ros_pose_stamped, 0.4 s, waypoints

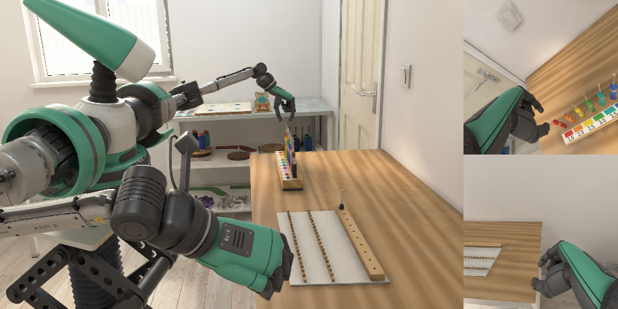R 512 -388 211, 2 60 -80, 100 -3 -1, 13, tips 15 27 124, 15 67 126, 6 44 74, -10 41 66, -21 39 60. L 411 766 188, 0 1 -100, -98 -22 0, 12, tips 15 -28 124, 15 -66 125, 6 -44 74, -10 -40 66, -21 -39 59. Base. Camera 603 -880 522, -24 93 -28, 97 24 -5
right_pose: {position: {x: 0.5123, y: -0.3876, z: 0.2106}, orientation: {x: -0.682, y: -0.659, z: -0.226, w: 0.223}}
right_gripper: {position: 0.0134}
right_thumb: {thumb_x: 0.0153, thumb_y: 0.0269, thumb_z: 0.1243}
right_index: {index_x: 0.0154, index_y: 0.0667, index_z: 0.1256}
right_middle: {middle_x: 0.0065, middle_y: 0.0438, middle_z: 0.0740}
right_ring: {ring_x: -0.0097, ring_y: 0.0405, ring_z: 0.0657}
right_little: {little_x: -0.0213, little_y: 0.0391, little_z: 0.0595}
left_pose: {position: {x: 0.4105, y: 0.7656, z: 0.1878}, orientation: {x: -0.780, y: 0.626, z: 0.003, w: 0.002}}
left_gripper: {position: 0.0118}
left_thumb: {thumb_x: 0.0148, thumb_y: -0.0280, thumb_z: 0.1243}
left_index: {index_x: 0.0152, index_y: -0.0660, index_z: 0.1254}
left_middle: {middle_x: 0.0063, middle_y: -0.0436, middle_z: 0.0742}
left_ring: {ring_x: -0.0098, ring_y: -0.0400, ring_z: 0.0660}
left_little: {little_x: -0.0210, little_y: -0.0395, little_z: 0.0592}
base: {forward: 0.0000, left: 0.0000, turn_left: 0.000}

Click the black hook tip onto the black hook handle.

right_pose: {position: {x: 0.5124, y: -0.3876, z: 0.2103}, orientation: {x: -0.682, y: -0.659, z: -0.226, w: 0.223}}
right_thumb: {thumb_x: 0.0152, thumb_y: 0.0270, thumb_z: 0.1243}
right_index: {index_x: 0.0148, index_y: 0.0662, index_z: 0.1253}
right_middle: {middle_x: 0.0064, middle_y: 0.0437, middle_z: 0.0740}
right_ring: {ring_x: -0.0098, ring_y: 0.0406, ring_z: 0.0656}
right_little: {little_x: -0.0211, little_y: 0.0391, little_z: 0.0596}
left_pose: {position: {x: 0.4104, y: 0.7658, z: 0.1964}, orientation: {x: -0.780, y: 0.626, z: 0.004, w: 0.001}}
left_gripper: {position: 0.0119}
left_thumb: {thumb_x: 0.0148, thumb_y: -0.0274, thumb_z: 0.1243}
left_index: {index_x: 0.0147, index_y: -0.0665, index_z: 0.1253}
left_middle: {middle_x: 0.0063, middle_y: -0.0436, middle_z: 0.0748}
left_ring: {ring_x: -0.0099, ring_y: -0.0399, ring_z: 0.0660}
left_little: {little_x: -0.0207, little_y: -0.0395, little_z: 0.0593}
base: {forward: -0.0001, left: 0.0000, turn_left: 0.000}
